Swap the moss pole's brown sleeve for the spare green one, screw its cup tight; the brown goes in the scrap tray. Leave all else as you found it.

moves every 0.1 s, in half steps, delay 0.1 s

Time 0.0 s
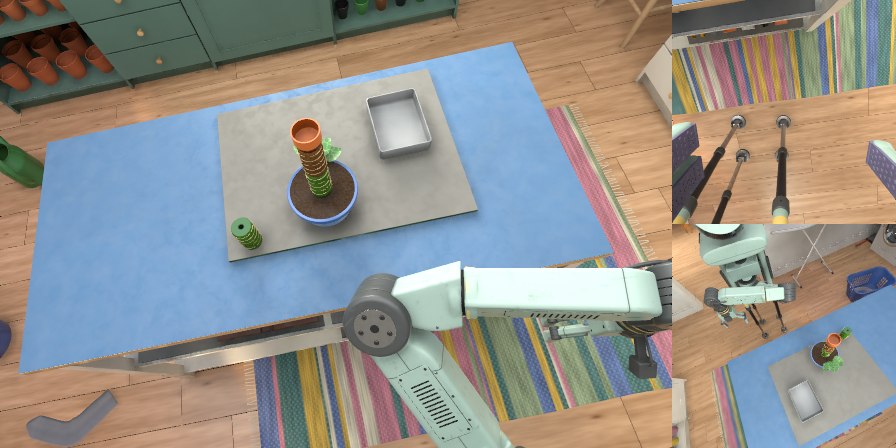C567 R587688276500600500600500503120e500650277

hold
R500494500
R500480500e500482500
R500466500e500464500
R500460500e500456500
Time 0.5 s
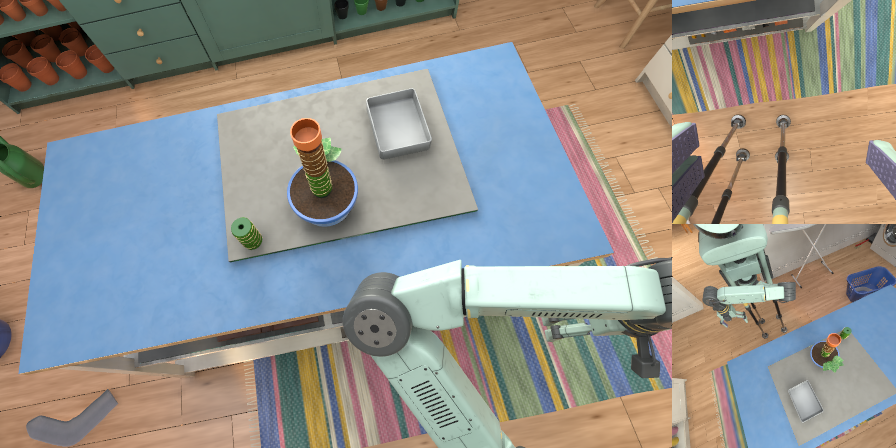C567 R587685276500600500600500503120e500649277

R500468500e500464500
R500482500e500480500
hold
hold
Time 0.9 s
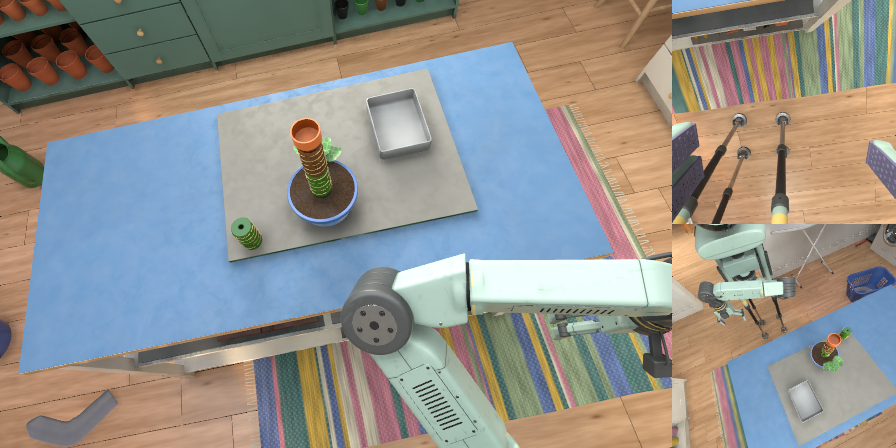C567 R587679276500600500600500503120e500641277

hold
B504499507
B511498520
B521497537
B530496552
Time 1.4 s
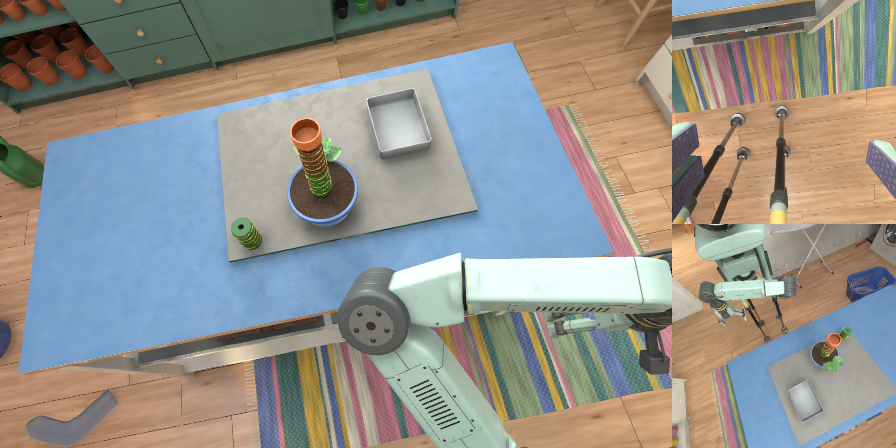C567 R585679278500600500600500505120e497641278

B536495563
B539494568
B538495566
B536495562
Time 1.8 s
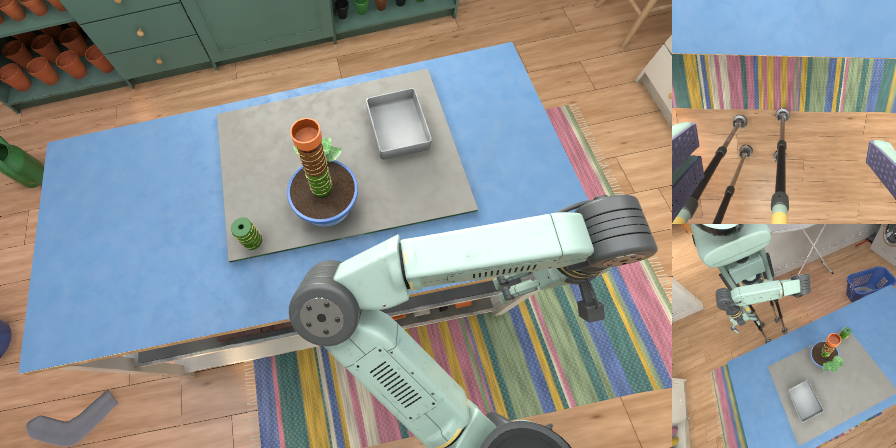C567 R562679299500600500597500524120e473642281

B529496552
B521497538
B511498521
hold
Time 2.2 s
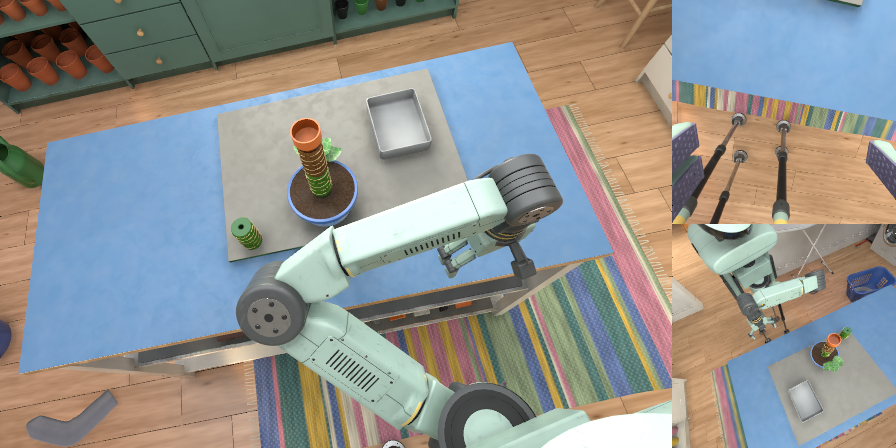C567 R543679310500600500593500537120e460642280

hold
hold
hold
hold
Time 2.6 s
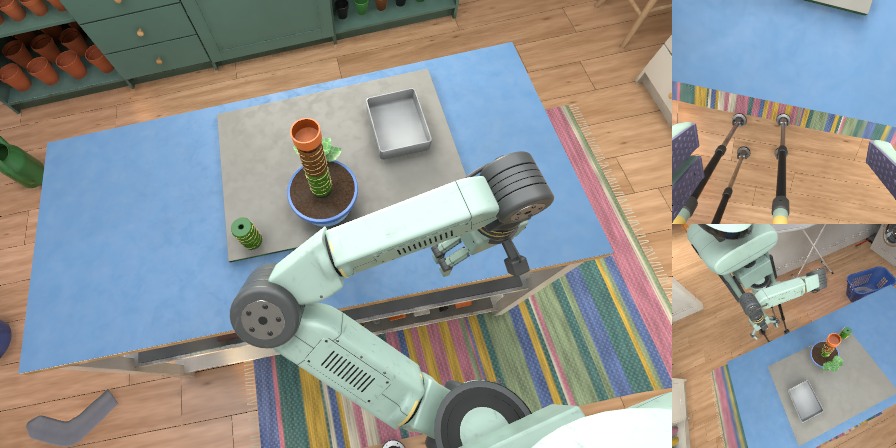C567 R543679310500600500593500538120e461641280

hold
R482492508502500500500
R462482516504498501500
R437472527505496503500
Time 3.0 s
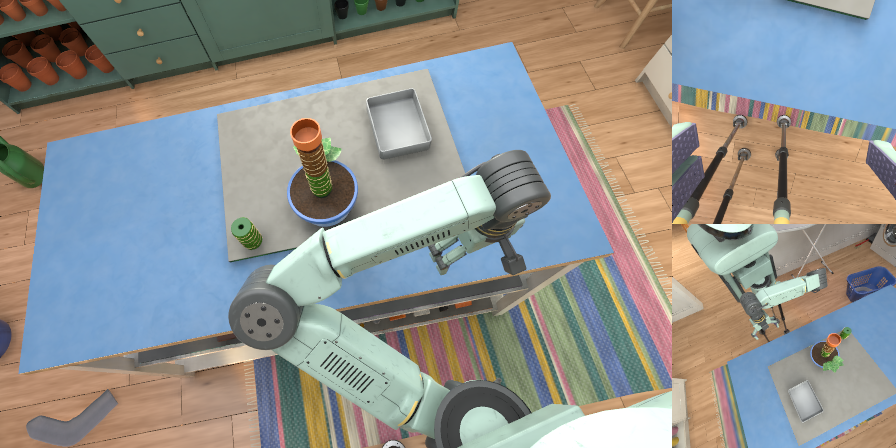C567 R540678311500600501593500538120e460642279

R421466534507496504500e477508458
R411462540509496504500e477486436
R411460540511496507500e481482436
R412460538511496507500e487488448
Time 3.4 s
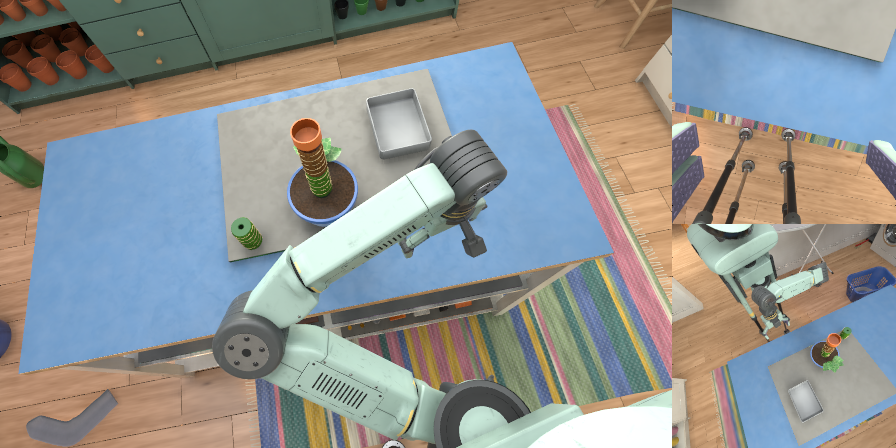C567 R522670319497600507591500541120e454642267

R411460540509496506500e492480445
R409460541509496506500e495478450
R409458539511496507500e496488464
R409460539511494507500
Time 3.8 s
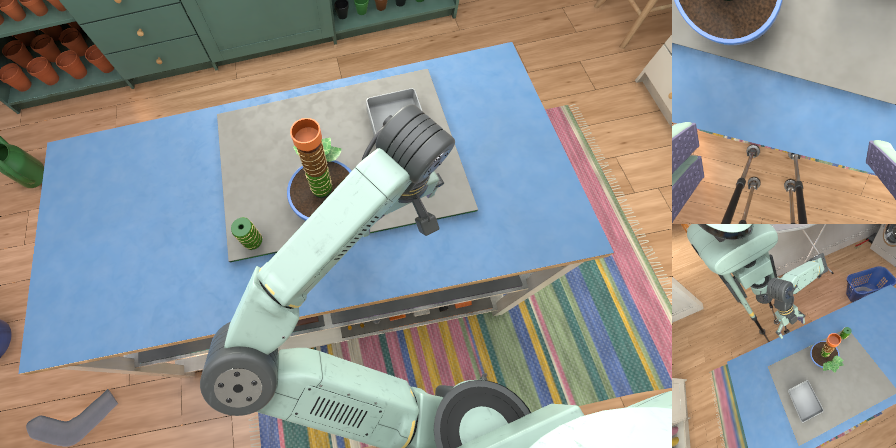C567 R503662327494599514590500543120e452639258

R409460541511494507500
R411462540509496506500
R416462539509496506500
R434472528507496504500
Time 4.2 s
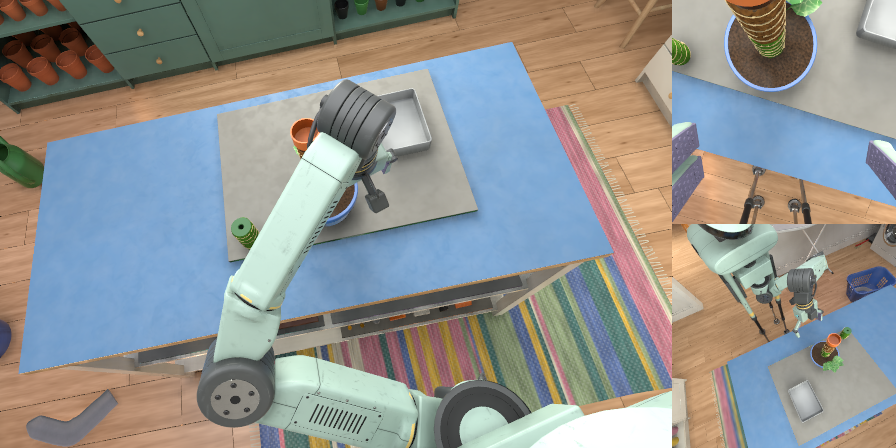C567 R485653335490598519589500546120e452639256

R454480521505498503500
R477490511
R493496505
hold
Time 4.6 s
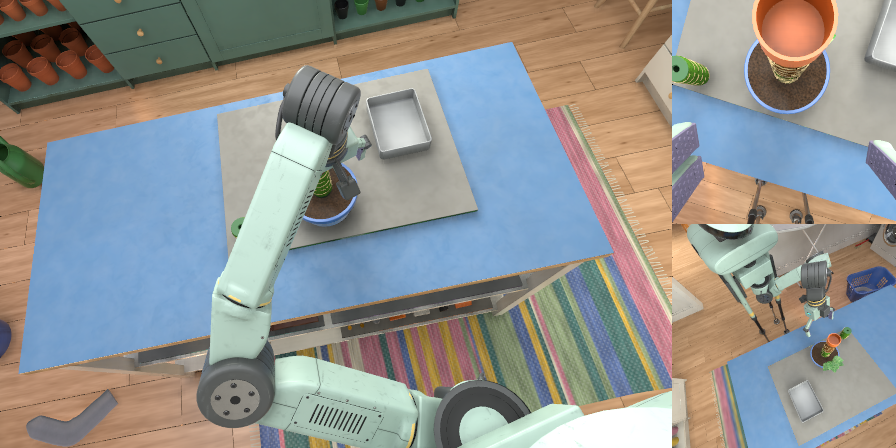C567 R479651338489597521588500547120e452639256

hold
R495502515496500499460
R487504532491500496460
R481506549485500493460
R474506560484500490460
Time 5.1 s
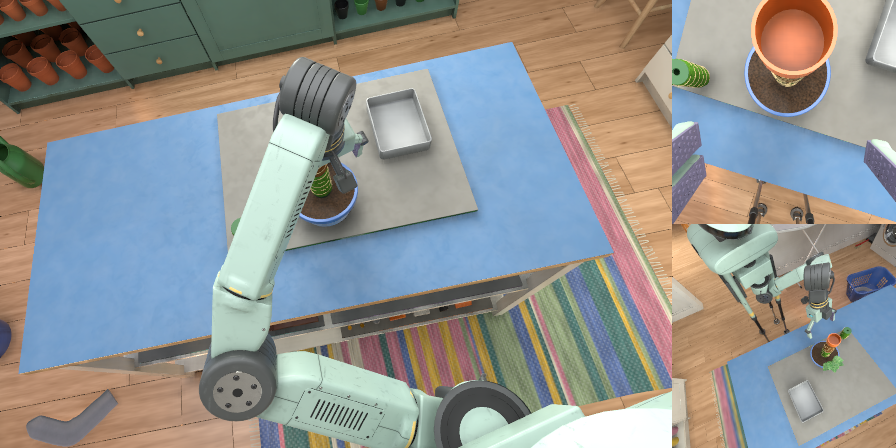C567 R477651341490598518588500547115e453639259

R471506565482500490464e533488571
R472508561482500490500e541476564
R478504551485498493500e542472550
R484502535491500496466e533476536
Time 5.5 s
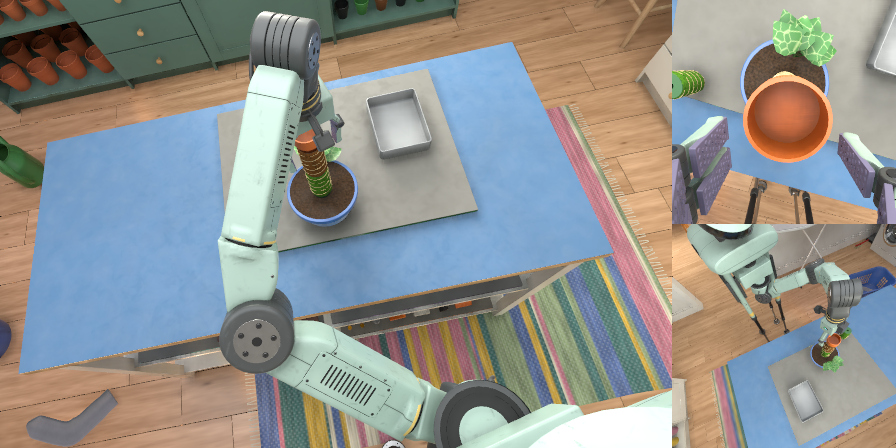C567 R471653355499600503588499547076e462635276

R492500519496500499500e518486518
Re505494503
hold
hold
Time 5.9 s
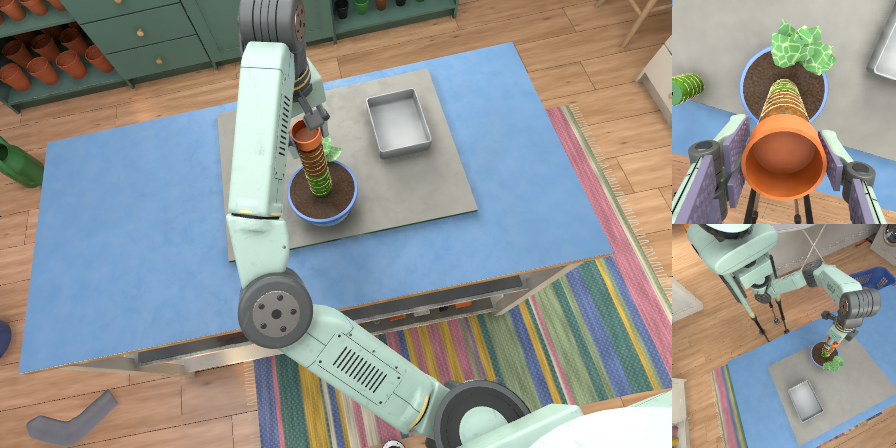C567 R470653358500600500588500547052e464633278

R500500500500454500500
R500500500500408500500
R500500500500386500500
R500500500500386500500
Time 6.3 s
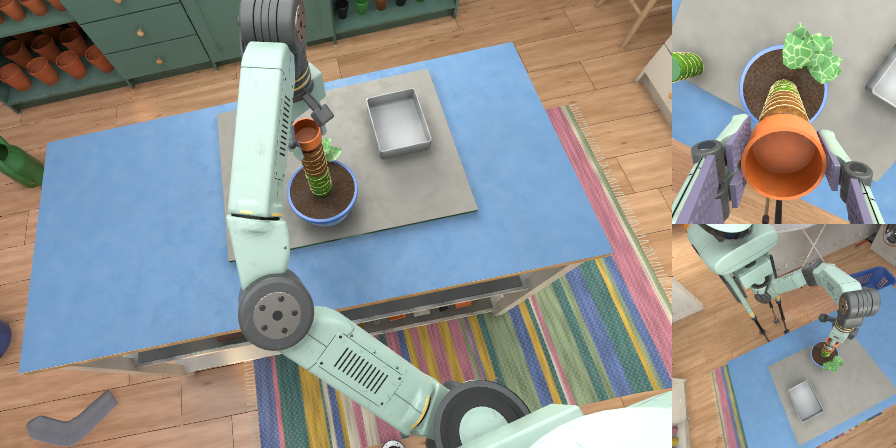C567 R470653358500600500562500579052e465631277

R500500500500384500500
R500500500500384500500
R500500500500384500500
R500500500500384500500e503492497
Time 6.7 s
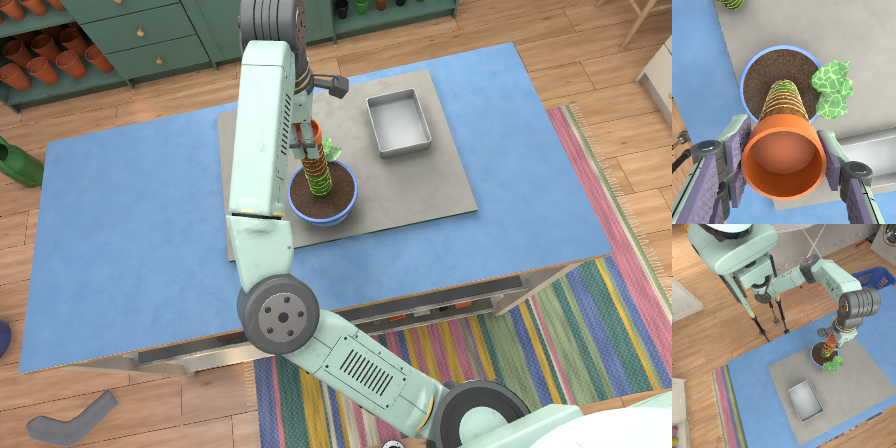C567 R470653358500600500483500599052e467627275

R500500500500384500500e500500500
R500500500500386500500e500502500
R500500500500384500500e500500500
R500500502500382500500e500502500
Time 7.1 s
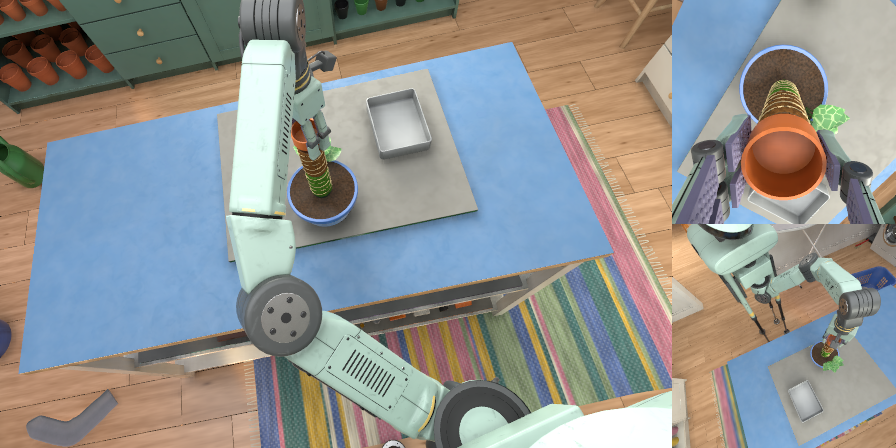C567 R470653358500600500416500554052e467627275

R500500502500384500500e500502500
R500500502500382500500e502500500
R500500502500384500500e500500498
R500500502502382500500e498502500
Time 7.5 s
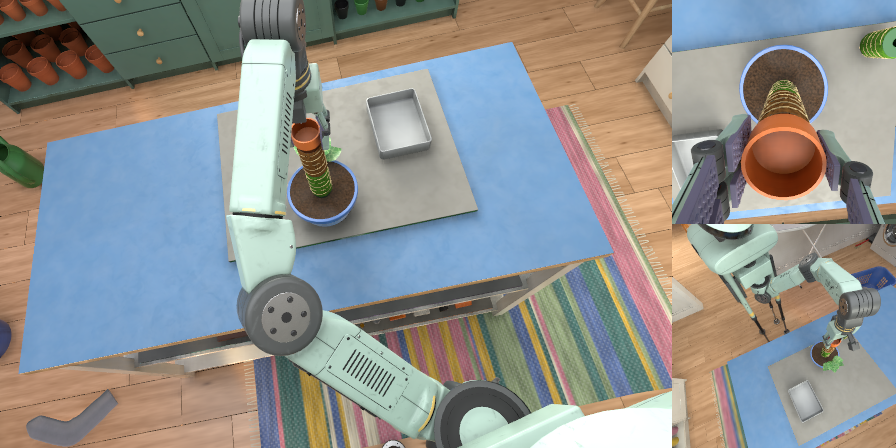C567 R470652358500600500403500474052e467627275

R500500502502384500500e498502500
R498500502500384500500e500500500
R498500502500384500500e500500500
R498500502500384500500e500500500
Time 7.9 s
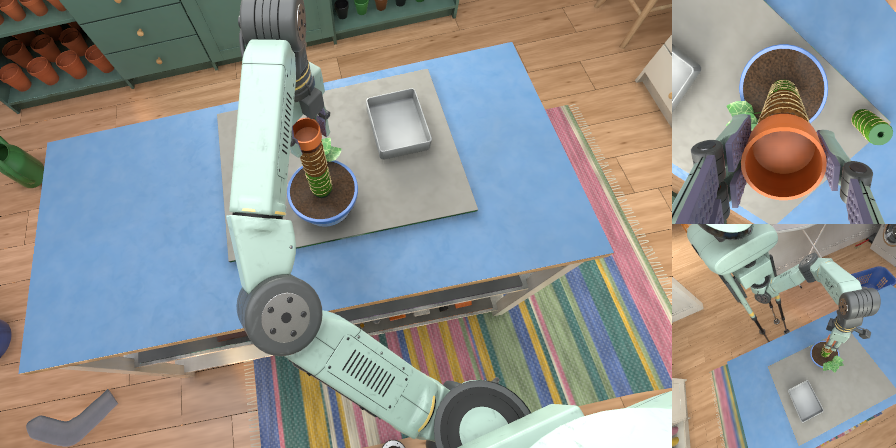C567 R470652358500600500454500411052e467627275

R498500502500384500500e500500500
R498500502500384500500e500500498
R498500500500386500500e500500498
R498500500500386500500e500502500
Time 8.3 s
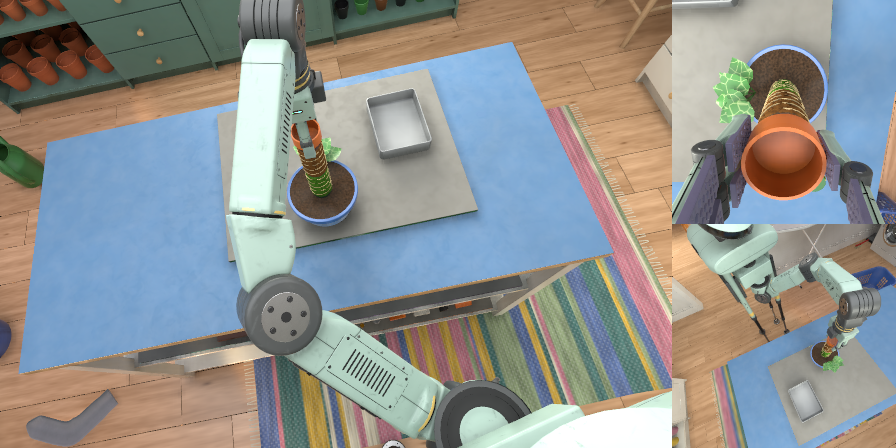C567 R470652358500600500535500406052e467627275

R498500500500384500500e500502500
R498500500500388500510e500500500
R498500500500430500509
R500500502500472500500
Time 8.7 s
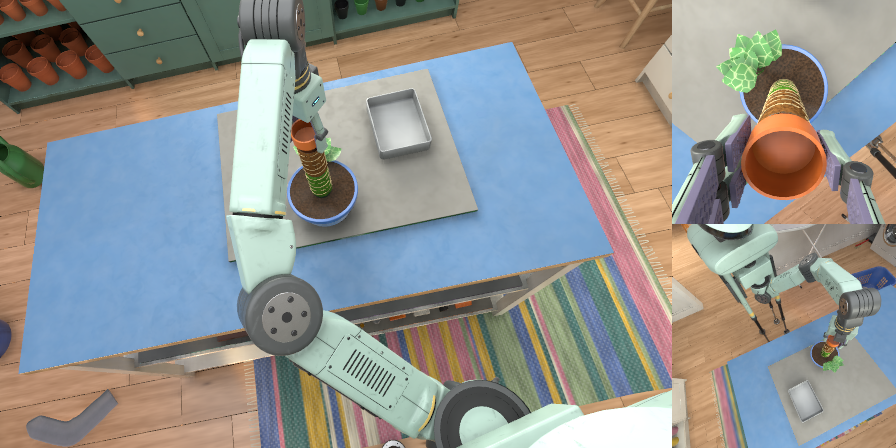C567 R469652358500600500591500458057e467627275

R502500500500496500500
hold
R500500500
hold
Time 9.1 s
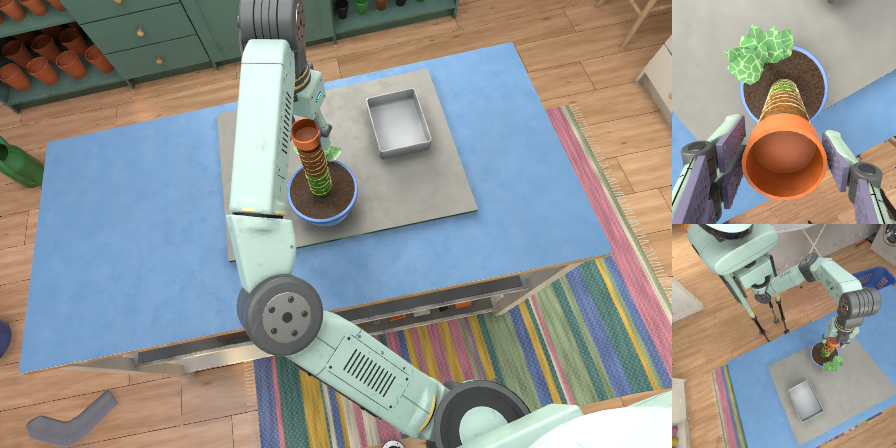C567 R470652358500600500593500462061e467626275

hold
hold
R500500500500550500500
R500500500500598500500
R500500500500622500500
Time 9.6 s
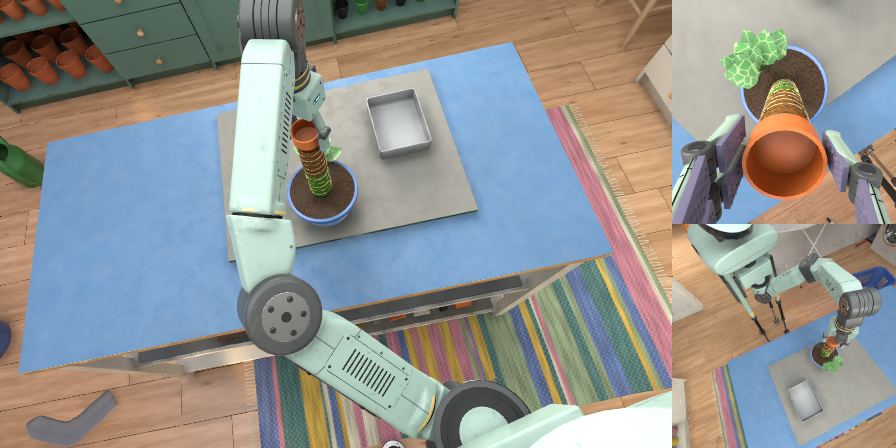C567 R470652358500600500575500434061e466628276

R500500500500624500500
R500500500500628500500
R500500500500626502500
R500502500500626502500e495510505
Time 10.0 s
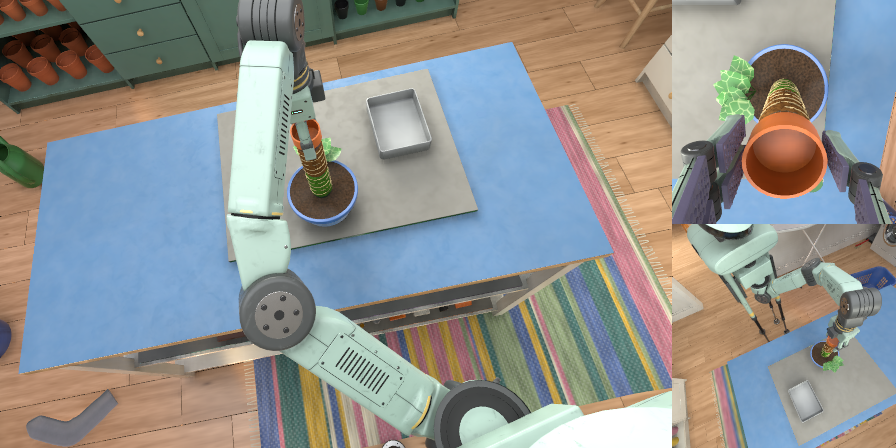C567 R469652358500600500495500400061e465632278

R500500500500624500500e498502500
R500500500500624500500
R500500500500622500500e500500498
R500502500500626500500e500498498
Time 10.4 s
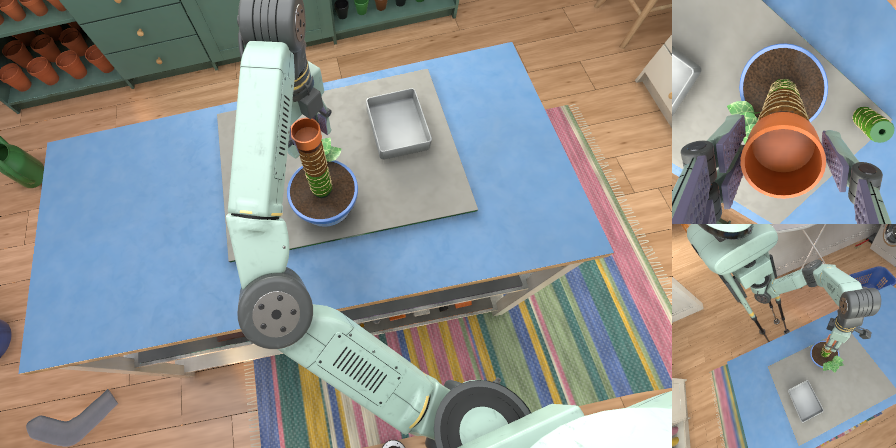C567 R470653358500600500420500440061e464633278

R500498500500624500500e502496498
R500500500500622500500e500500500
R500500500500626500500e500500500
R500500500500624500500e500500500
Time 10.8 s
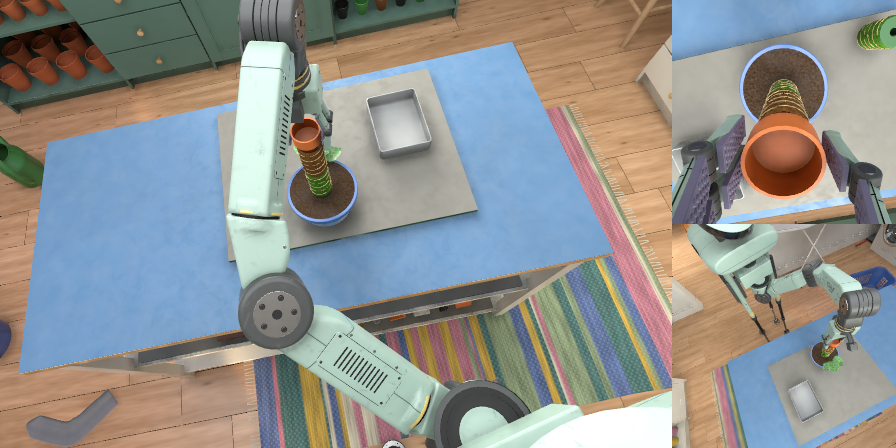C567 R470652358500600500403500525061e464633278

R500500500500624500500e500500500
R500500500500624500500e500500500
R500500500500624500500e500500500
R500500500500626500500e500500500
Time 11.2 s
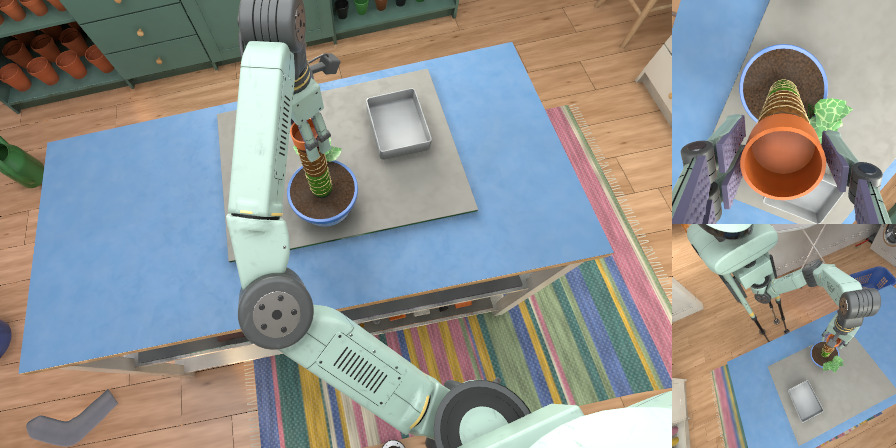C567 R470652358500600500449500586061e464633278

R500500500500624500500e500500500
R500500500500626500500e500500500
R500500500500624500500e500500500
R500500500500626500500e500500500
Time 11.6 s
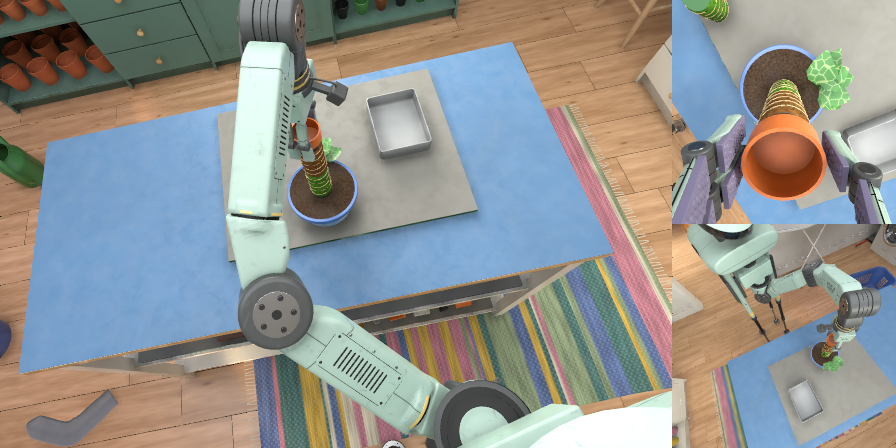C567 R470652358500600500546500589061e464633278

R500500500500622500500e500500500
R500500500500624500500e500500500
R500500500500616500486e500500500
R500500500500576500500
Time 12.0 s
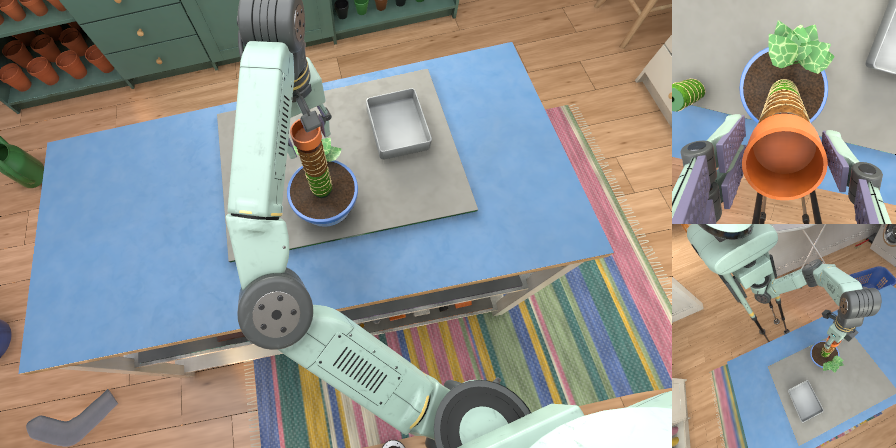C567 R470652358500600500597500522061e464633278

hold
hold
hold
R498500500500500502500
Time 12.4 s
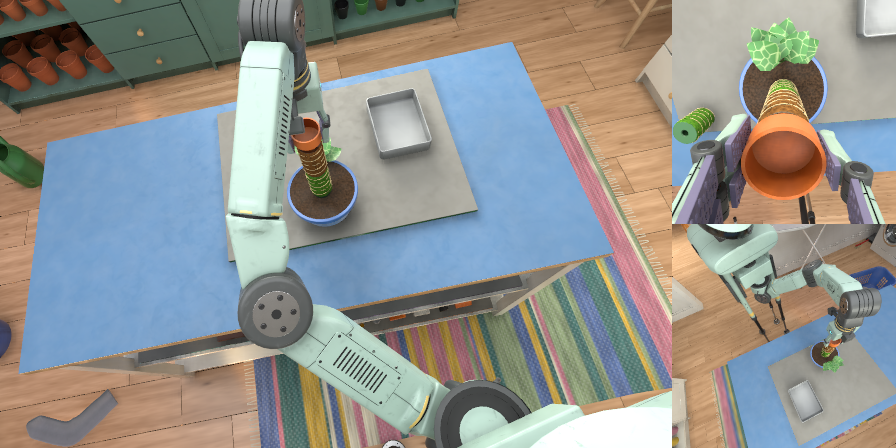C567 R470652358501600500600499510052e464633278

hold
hold
R498500500500450502500
R498500500500400502500
R498500500500376502500
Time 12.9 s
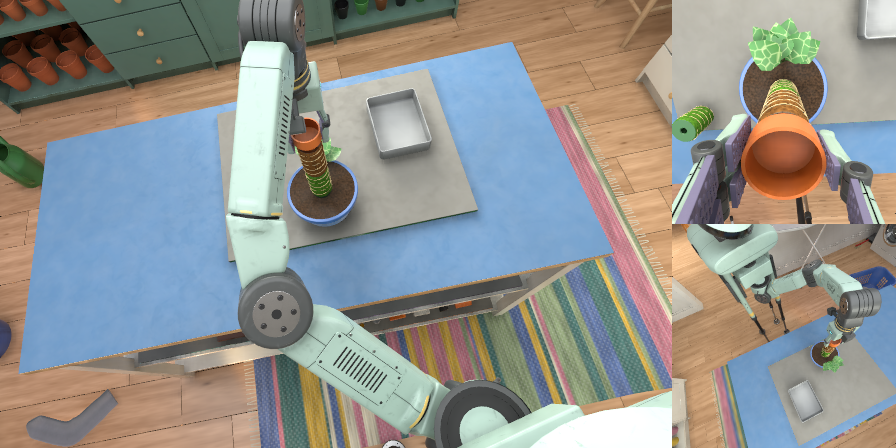C567 R470652358500600500595500532052e465631277

R498500500500376502500e513474487
R498500500500372500500
R498500500500372500500
R500500500500376500500e503492497
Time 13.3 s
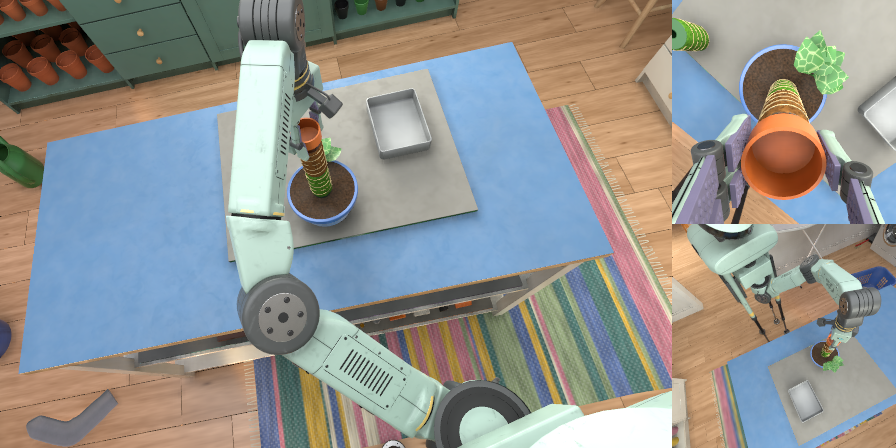C567 R470652358500600501536499593052e467627275

R500500500500372500500e500500500
R500500500500374500500e500502502
R500500500500374500500e502500502
R500500500500374500500e500500502
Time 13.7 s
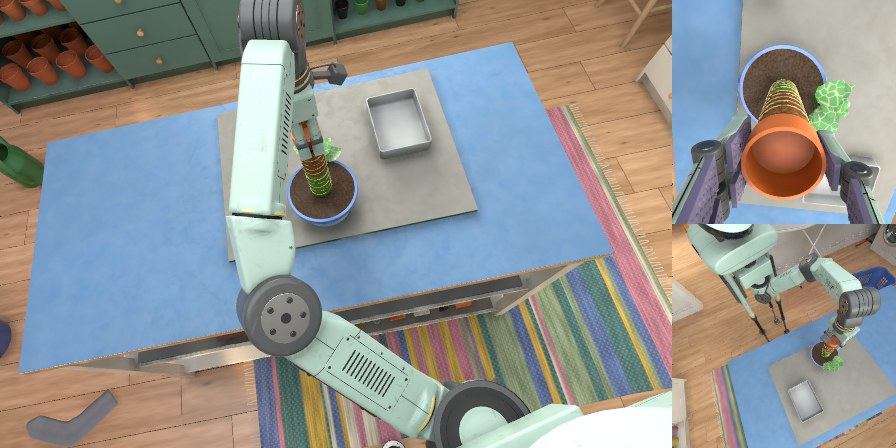C567 R470652358500600500449499586052e467627275

R500500500500376500500e500500502
R500500500500376500500e500500500
R500500500500374500500e500500500
R500500500500374500500e500500500
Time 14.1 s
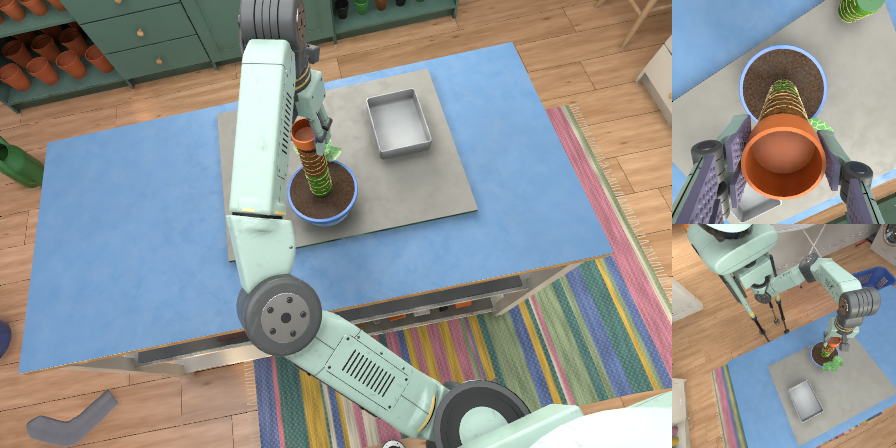C567 R470652358500600500401500514052e467627275

R500500500500376498500e500500500
R500500502500378498500e500500500
R500500502500374500500e500500500
R500500502502374500500e498502500
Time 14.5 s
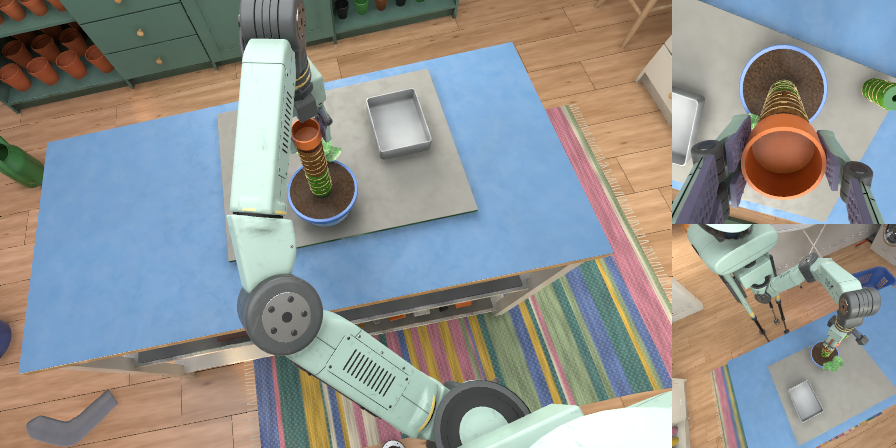C567 R470652358500600500426500432052e467627275

R500500502502374500500e498502498
R500500502502376500500e500500498
R498500502502374500500e498500498
R498500502502376500500e498500498
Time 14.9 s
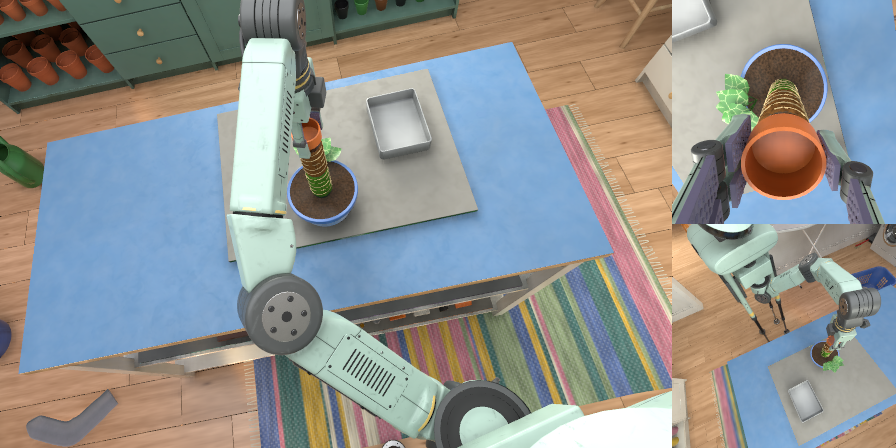C567 R470652358500600500507500400052e467627275

R498500502502374500500e498500498
R498500502502376500500e498500498
R498500502502384500510e498500498
R498500500502424500509
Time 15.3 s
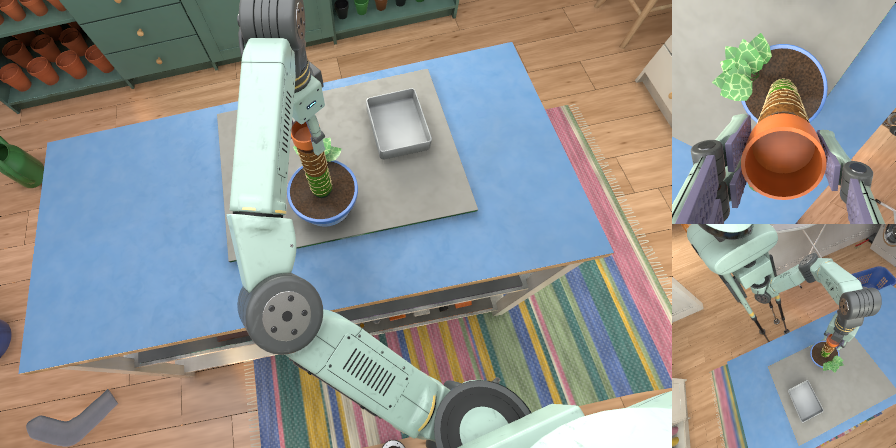C567 R470652358500600500582500443052e467627275

hold
R500500500500496500500
hold
hold
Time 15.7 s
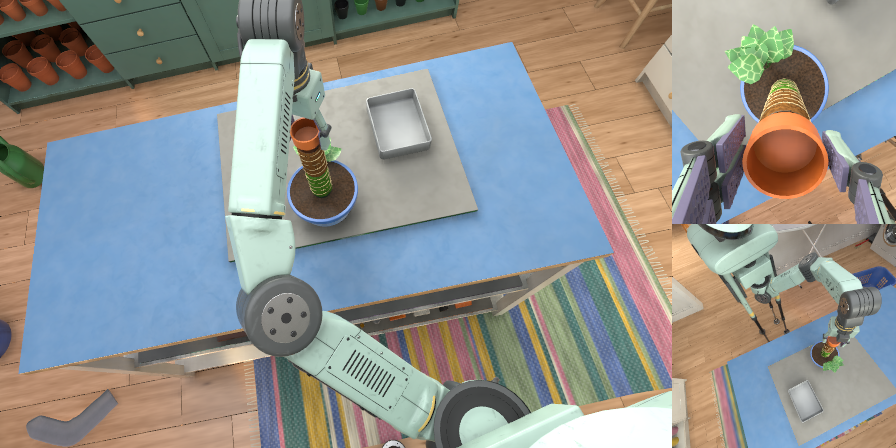C567 R469652358500600500593500463061e467626275

hold
R500500500500550500500
R500500500500600500500
R500500500500622500500
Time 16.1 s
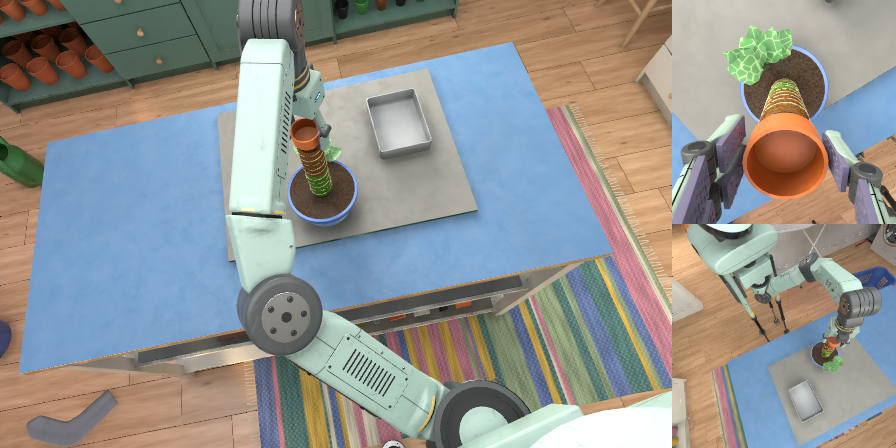C567 R470652358500600500582500442061e466628276

R500500500500622500500
R502500500500626500500
R502500500500626500500
R500500500500626502500e497508503
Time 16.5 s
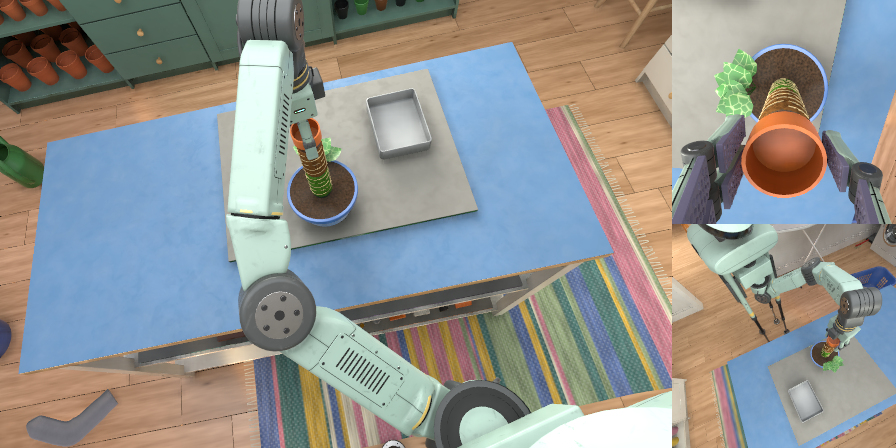C567 R470652358500600500519500402061e465631277

R500500500500624502500e500500498
R500500500500626500500e500498498
R500500500500626500500e500500498
R500500500500626500500e500500498
